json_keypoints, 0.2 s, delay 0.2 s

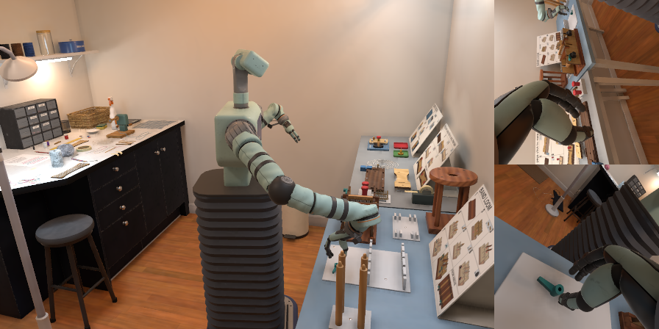R 368 -416 50, 1 0 -100, -86 51 0, 30, tips 12 18 105, 20 61 105, 5 61 105. L 234 484 222, 50 18 -84, -37 93 -2, 23, tips 13 -22 105, 20 -57 106, 6 -57 105. Base. Camera 236 -1624 818, -13 94 -33, 99 11 -6
{"right": {"points": [367.4, -415.7, 170.1, 389.6, -428.4, 50.2, 346.6, -402.9, 50.0], "thumb": [12.2, 18.1, 104.9], "index": [19.9, 60.8, 105.3], "middle": [5.2, 60.6, 105.5]}, "left": {"points": [173.7, 463.0, 323.7, 226.2, 504.3, 221.7, 242.1, 464.6, 222.8], "thumb": [12.6, -21.7, 104.7], "index": [20.4, -57.0, 105.8], "middle": [5.6, -57.0, 105.3]}, "base": [0.0, 0.0, 0.000]}

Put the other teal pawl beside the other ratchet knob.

{"right": {"points": [368.4, -415.0, 147.5, 386.0, -425.6, 27.5, 350.0, -404.4, 27.5], "thumb": [13.2, 24.7, 104.9], "index": [19.9, 56.8, 105.3], "middle": [5.2, 56.6, 105.4]}, "left": {"points": [173.8, 463.0, 323.6, 226.4, 504.2, 221.7, 242.3, 464.5, 222.8], "thumb": [12.5, -21.4, 104.8], "index": [20.4, -56.9, 105.8], "middle": [5.5, -57.3, 105.3]}, "base": [0.2, 0.0, 0.000]}
